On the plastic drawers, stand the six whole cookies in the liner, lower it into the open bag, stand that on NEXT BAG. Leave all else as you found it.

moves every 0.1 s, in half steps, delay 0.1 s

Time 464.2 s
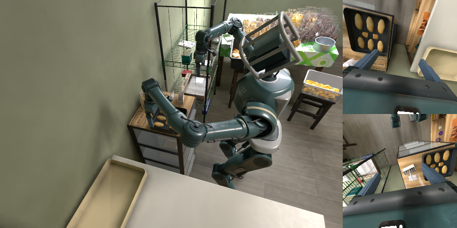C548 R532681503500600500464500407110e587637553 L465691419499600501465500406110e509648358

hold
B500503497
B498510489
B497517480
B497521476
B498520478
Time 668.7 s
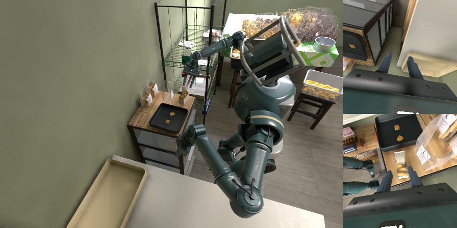C548 R511719512466575444409490541042e601662559 L491708376460591514466500406042e548667302

R499460498555430515500e453450482
R491462487555422512500e437446474
R485468476552420507500e426448465
R483476470548420502500e420452457
R481484470546422499500e421456451
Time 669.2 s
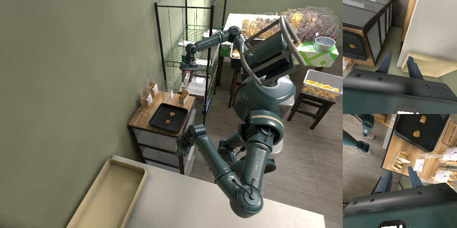C548 R509709511485594470408476470042e588650554 L491708376460591514466500406042e548667302

R483492473539430496500e432466453
R486498478530442493500e445476458
R491500484520458493500
R493502490512472496500
R497502495506486498500
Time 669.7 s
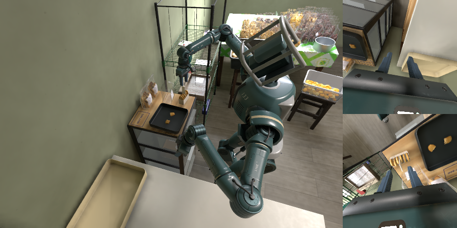C548 R505706505499600497442497419042e571642542 L491708376460591514466500406042e548667302

hold
hold
hold
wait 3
R498516501501494502484
R498534501501490502500
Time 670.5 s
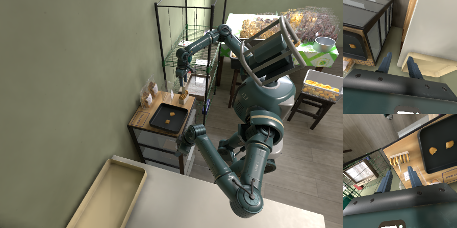C548 R505706504500600500447500415042e569642541 L491708376460591514466500406042e548667302

R500546503
R498546501
R500540500
R500532500
R500518500
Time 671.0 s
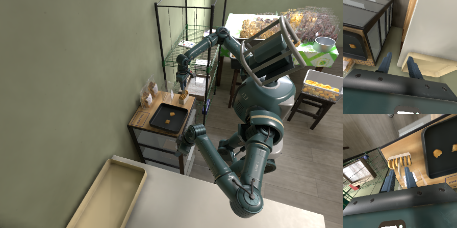C548 R505717504500600500451500413026e568646542 L491708376460591514466500406042e548667302

hold
hold
hold
R500500500500500500496
hold
R500500500500500500496
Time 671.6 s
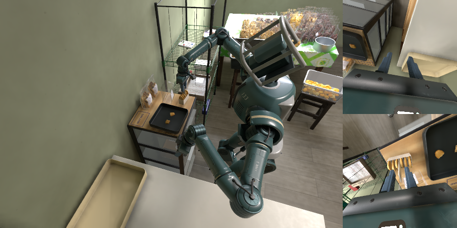C548 R505719504500600500451500413024e567647542 L491708376460591514466500406042e548667302

R500500500500500500496
R500500500500500500496
R500500500500500500496
R500500500500500500496
R500500500500500500496
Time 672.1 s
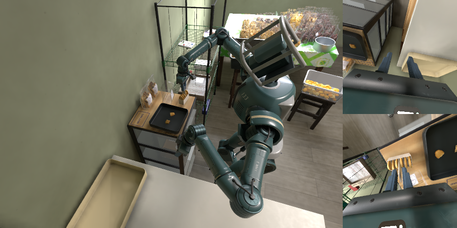C548 R505719504500600500451500413014e567647542 L491708376460591514466500406042e548667302

R500500500500500500497
hold
R500500500500500500497
hold
hold
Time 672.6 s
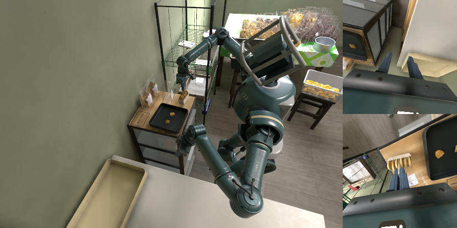C548 R505719504500600501451500413003e567647542 L491708376460591514466500406042e548667302

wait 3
R500496500
R500488500
R500476500
R500464500e508480497
R500450500e509476496
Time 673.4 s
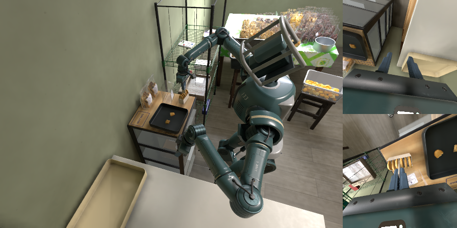C548 R505717504500600501451500413003e568646542 L491708376460591514466500406042e548667302

R500438500500498500500e511474495
R500426500
R500416500500498500500
R500412500500498500500
R500414500500498500500
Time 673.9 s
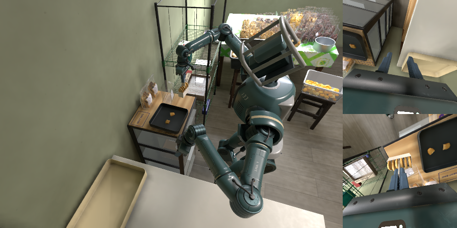C548 R505699505500600500452500412003e570639541 L491708376460591514466500406042e548667302

R497424500500498500500e505470487
R493440500500496500500e501474484
R484456504500494500500
R470472507500492500500
R454486511500490500500
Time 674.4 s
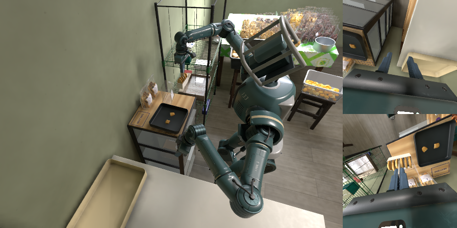C548 R503681505499600500455500411003e571633537 L492708376460591514466500406042e548667302

R436498514500486500500
R428504517500484500500
R424504518501482502500
R427504518501484502500
R436504514501486502500
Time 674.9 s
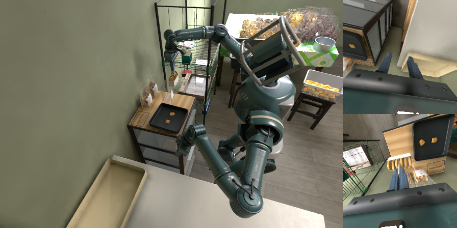C548 R487680509500600500467500406003e559636528 L491708376460591514466500406042e548667302

R451502511501490502500
R467500509501492502500
R480500507
R491500501500498500500
hold
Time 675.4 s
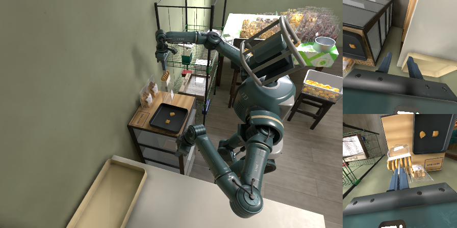C548 R475680512500600500475500403003e549640517 L491708376460591514466500406042e548667302

R500500500
hold
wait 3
R505506497
R508514494
R507524495
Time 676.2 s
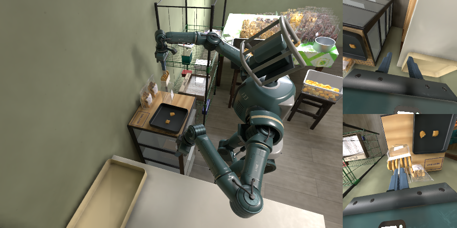C548 R475681512500600500475500403003e549641518 L491708376460591514466500406042e548667302

R504532499
R502538499e505506514
R502536499
R502532499
R501530502
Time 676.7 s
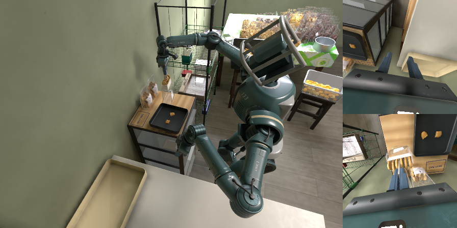C548 R476689511500600500475500403003e550642522 L491708376460591514466500406042e548667302

R498518501
hold
hold
hold
R500500500
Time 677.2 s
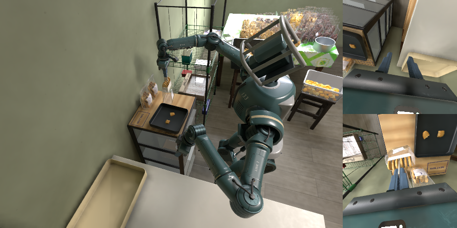C548 R476693511500600500475500403003e550644523 L491708376460591514466500406042e548667302

hold
R498500504
R496500508
R497506507
R498512504
R500516503
R500516503
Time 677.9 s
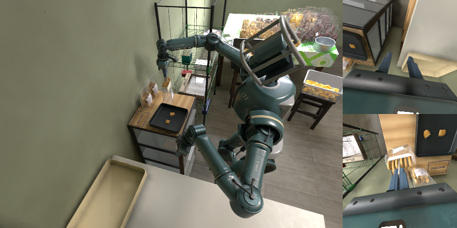C548 R476695512500600500475500403003e550645523 L491708376460591514466500406042e548667302

hold
R500502500
hold
hold
R502512499
R500526497
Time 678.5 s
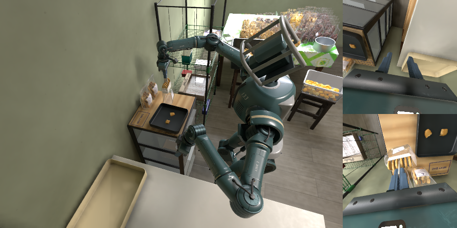C548 R475697513500600500475500403003e550646523 L491708376460591514466500406042e548667302

R502536499
R502540499
R504544495
R505548494
R505548494
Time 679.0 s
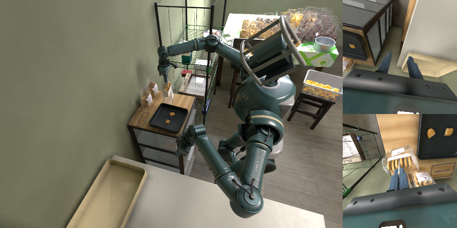C548 R476706512500600500476500403003e550649526 L491708376460591514466500406042e548667302

R504546495
R502534496
R502526499
R500518500
R500514500
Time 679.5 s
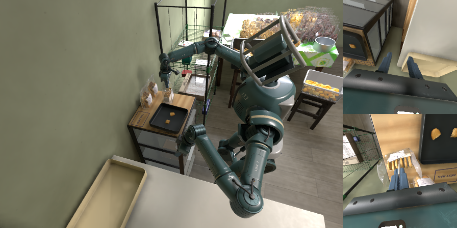C548 R477717511500600500476500403003e550654527 L491708376460591514466500406042e548667302

hold
hold
hold
R500500500500500500521
hold
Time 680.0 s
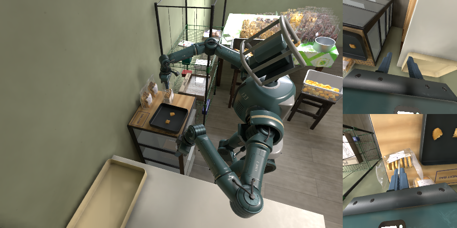C548 R477719511500600500476500403003e550655527 L491708376460591514466500406042e548667302

hold
hold
hold
hold
R500496500
R500486500e502486496
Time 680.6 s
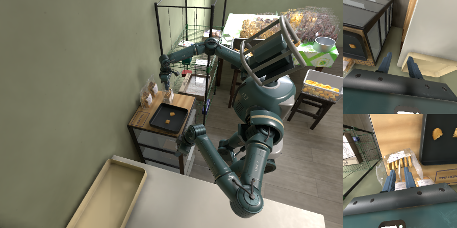C548 R477719511500600500476500403024e550655527 L491708376460591514466500406042e548667302

R500470500
R500456500
R500456500500506500540
R500468497500514500540
R499482496500526500540
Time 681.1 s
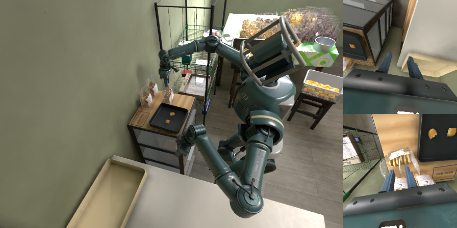C548 R477710511499600500473500404032e550650526 L491708376460591514466500406042e548667302

R498492494500542500540
R500498493500558500540
R500500490500570500540
R499500488499580498536
R499500488499586498500e496488488
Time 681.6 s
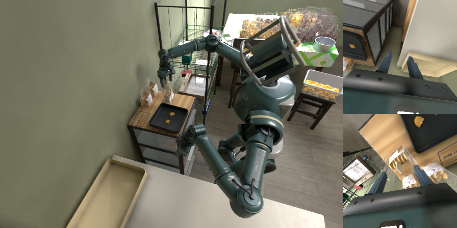C548 R477708509499600500430500428077e550648525 L491708376460591514466500406042e548667302

R499500488500588500500e499486488
R499500488500586500500e497488490
R497500490500576500500e499492491
R499500491500564500500e497494492
R500500493500548500500e501494494
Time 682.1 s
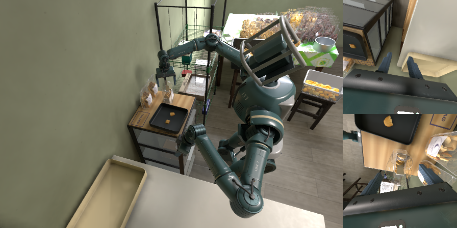C548 R476708506500600501400500496100e549646522 L491708376460591514466500406042e548667302

R499500496498534501500
R500500497498520501500
R500500500500508500500
hold
hold
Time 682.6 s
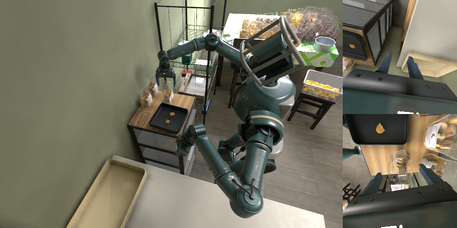C548 R476708505499600500402499518100e549645522 L491708376460591514466500406042e548667302

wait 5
R502500503500502500500 B500500501
R506500505 B501500503
R509500509500502500500 B501500505
R509500513500502500500 B501500507
R512500516500504500500 B502500509
